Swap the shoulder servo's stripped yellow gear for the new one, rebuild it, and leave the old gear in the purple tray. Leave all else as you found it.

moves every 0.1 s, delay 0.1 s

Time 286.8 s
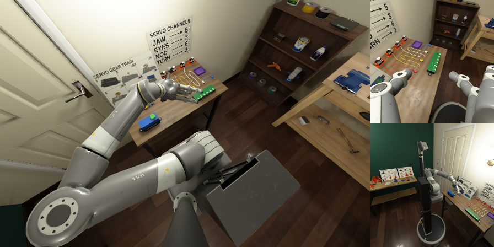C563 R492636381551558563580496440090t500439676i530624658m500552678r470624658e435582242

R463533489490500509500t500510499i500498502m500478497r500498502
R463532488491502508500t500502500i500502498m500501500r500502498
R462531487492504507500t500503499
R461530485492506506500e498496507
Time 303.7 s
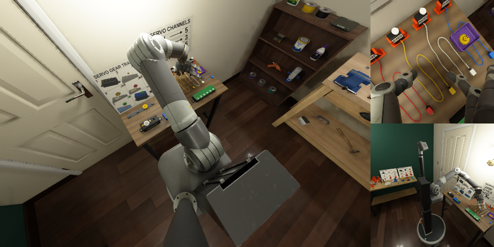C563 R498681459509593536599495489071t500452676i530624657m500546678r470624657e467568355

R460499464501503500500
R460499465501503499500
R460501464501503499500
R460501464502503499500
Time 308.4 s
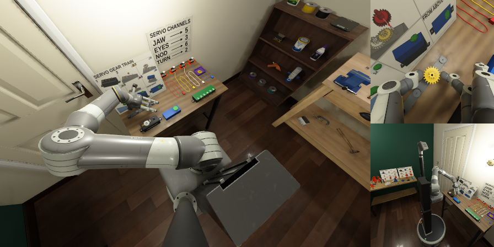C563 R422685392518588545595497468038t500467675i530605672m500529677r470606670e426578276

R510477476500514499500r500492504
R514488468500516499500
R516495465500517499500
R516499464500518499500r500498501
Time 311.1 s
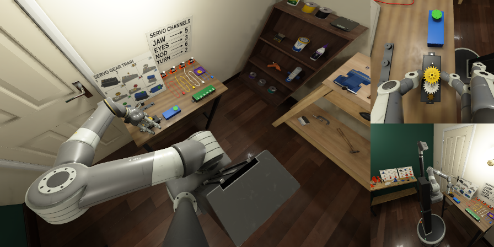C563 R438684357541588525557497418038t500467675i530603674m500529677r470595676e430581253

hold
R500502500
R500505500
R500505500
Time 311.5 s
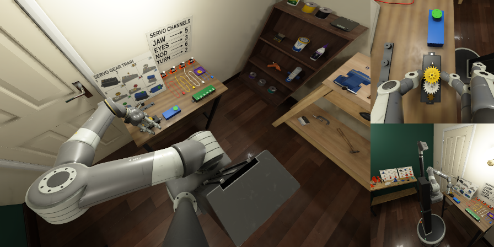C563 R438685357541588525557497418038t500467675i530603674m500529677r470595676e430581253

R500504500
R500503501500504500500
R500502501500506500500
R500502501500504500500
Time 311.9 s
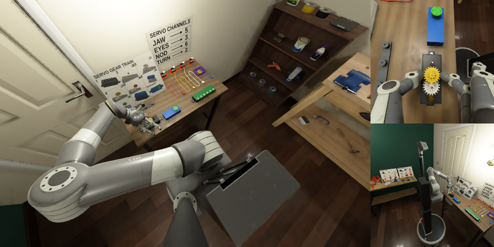C563 R438687357542587524555497417038t500467675i530603674m500529677r470595676e429583254

hold
R500500500
hold
Rt500505499i500504498m500491498
Rt500502500i500502499m500497500
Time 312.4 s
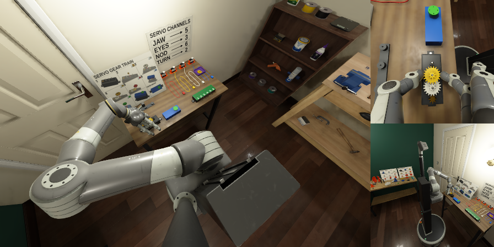C563 R438687357543587523552497415038t500468675i530603674m500529677r470595676e429583255

R500501500t500499500i500499500m500501500
Rt500498500i500498501m500502500
Rt500496500m500503500
R500498500t500495500m500504500
R501493500t500488500i500511493m500512500r500514492
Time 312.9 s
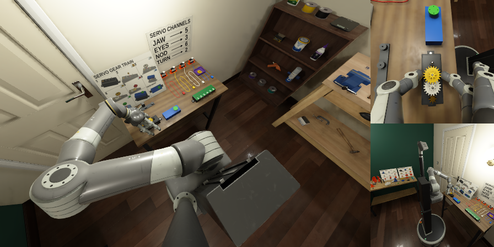C563 R438688357543587523552497415043t500465676i530602674m500531678r470595676e429583255

R503484502t500483500i500514491m500519500r500520488
R508477505500500499500t500485500i500516489m500516500r500521487
R521480514501499499500i500511491r500515489
R534487522501498499500i500509492r500511492
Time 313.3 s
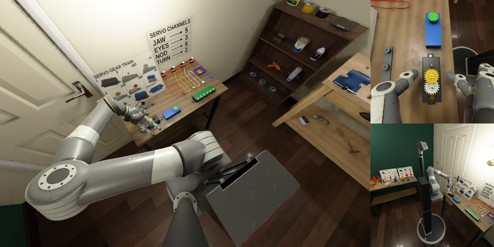C563 R439681358543587523553496415072t500452676i530614666m500547678r470612667e430580254

R539494526501498498500i500507494r500508494
R540498527501498498500m500501500r500505496
R540504526502498498500t500499500r500502498
R540508525502498498500
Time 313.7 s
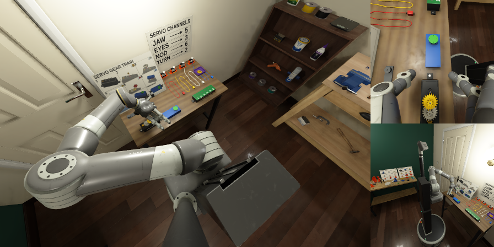C563 R456678368544586525555496417080t500447676i530624657m500551678r470624658e429578261

R537514524502497498500r500504497
R532519521
R522521514501498499500r500503497
R511519507
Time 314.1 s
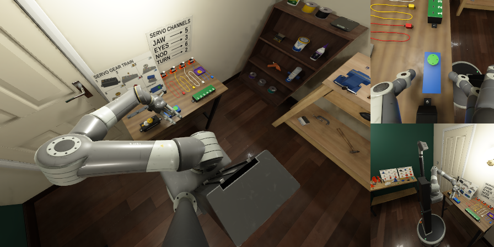C563 R472683379545585528558496418081t500447676i530625657m500551678r470624658e426580273

R504512502501499499500
hold
hold
R500501500
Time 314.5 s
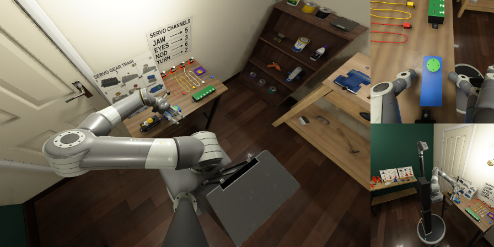C563 R475689381546584530559496419081t500447676i530625657m500551678r470625657e424583276

hold
hold
hold
R500508499500501500500t500509500m500491500
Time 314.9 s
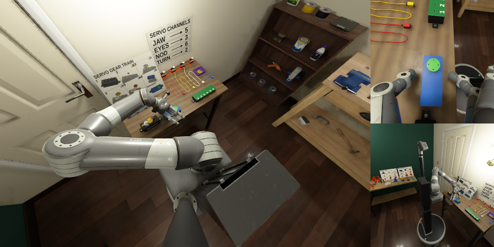C563 R475689381546584530559496419081t500447676i530625657m500551678r470625657e424583276

R500515498t500512500m500488500
R500515499t500512500m500488500
R500512499500500501500t500512500m500488500
R500507499t500502500m500496500r500499501
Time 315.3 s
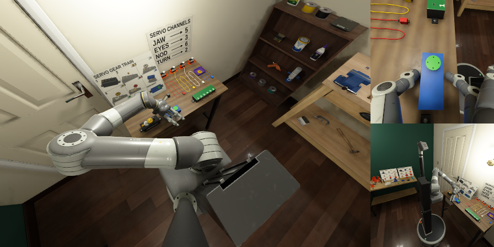C563 R475695380546584529558496419060t500457676i530625657m500540678r470625657e423586277

Rt500510498i500497502m500485497r500495504
Rt500517496i500494505m500474493r500493506
R500498500t500524493i500492506m500465488r500493506
R499486500i500492506r500492506
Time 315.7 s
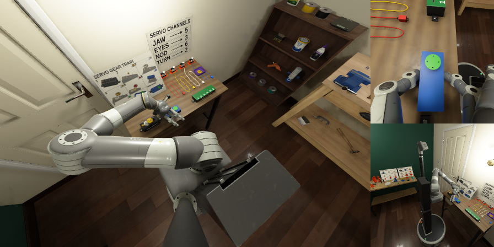C563 R475696380546584529558497419050t500461676i530621660m500534678r470620661e423586278

R495472497t500525493i500492506m500466488r500492506
R487463491i500492505r500492506
R478461485i500492505r500492505
R469467480i500492505m500465488r500492505
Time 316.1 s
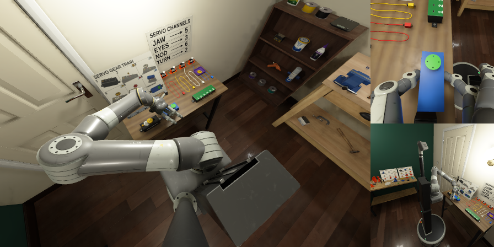C563 R471683377545584529558497419049t500462675i530611667m500534678r470611667e425581272

R464475477i500492505r500492505
R460483475i500492505r500492505
R458490473i500492504r500492504
R457498473i500492504r500495502
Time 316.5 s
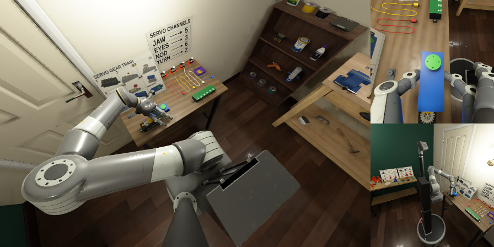C563 R454673367545584530558497419049t500462675i530602673m500534678r470602673e430577257

R459504474
R470510481i500496502r500496501
R483513489
R493509496
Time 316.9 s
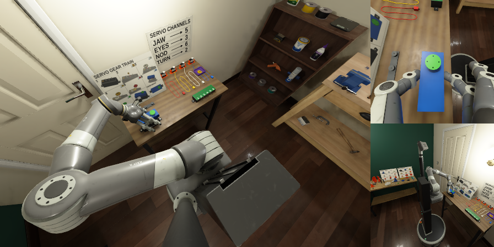C563 R439675357546584530558497419049t500462675i530595676m500534678r470596675e433580249

R498503499
hold
hold
R500506500
R500513500
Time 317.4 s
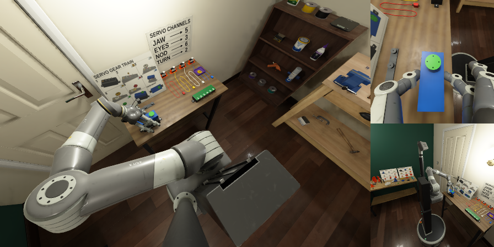C563 R438677357546584529558497419049t500462675i530595676m500534678r470594676e432581249

R500514500
R500511500
R501509500
R500508500
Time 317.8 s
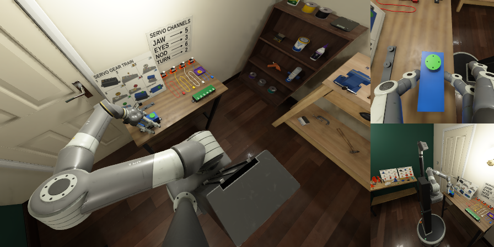C563 R438682357546584529558497419049t500462675i530595676m500534678r470594676e431584249

R500507500
R500505500
R500504500
R500504500
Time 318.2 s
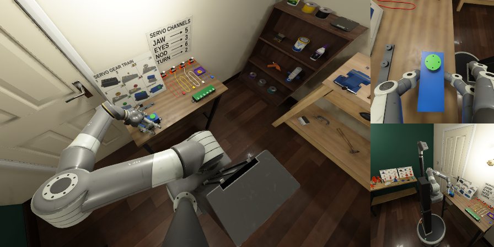C563 R438685357546584529558497419049t500462675i530595676m500534678r470594676e430586250

hold
hold
R500500500e500503498
R500498500
R500498500
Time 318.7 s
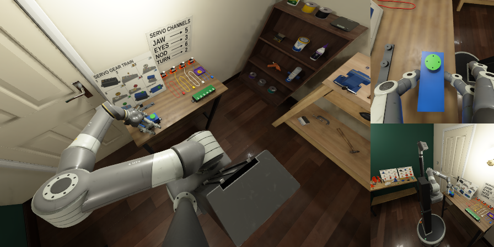C563 R438685357546584529558497419049t500462675i530595676m500535678r470594676e430586250

R500498500
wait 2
R500499500t500512497m500482495
R500500500t500499500m500499500
Rt500498500m500501500
Rt500497500m500502500
R500498500t500497500m500503500
R500495500t500492500i500509496m500508500r500509496
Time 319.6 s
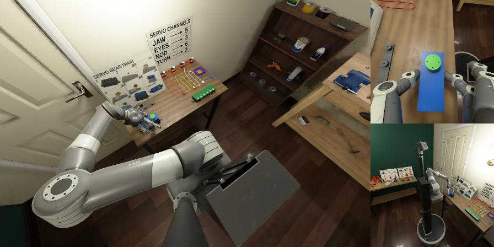C563 R438685357546584529558497419054t500460675i530595676m500537678r470594676e430586250

R500487500t500484500i500517491m500517500r500519490
R500477500t500477500i500520488m500523500r500518490
R498468498t500482500i500520486r500516490
R494463495r500513490
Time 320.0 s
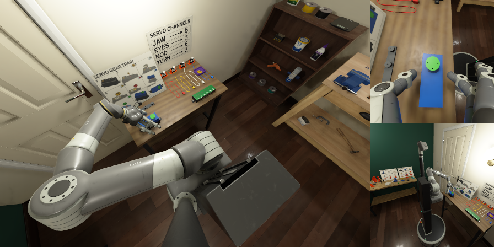C563 R438679357545584529558497419081t500447676i530609669m500552678r470609669e431583249

R488467491t500495500i500510492r500511492
R484475488r500508494
R485486489
R489494492r500501499
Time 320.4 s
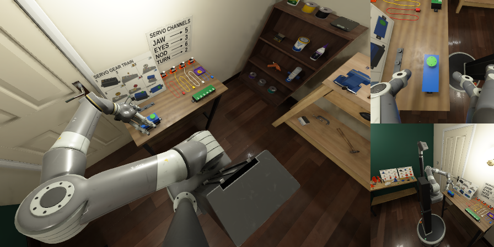C563 R433665353545584529558497419102t500436676i530623658m500562678r470623658e436576245

R495498496i500501499
R499500499
Rr500502498
hold
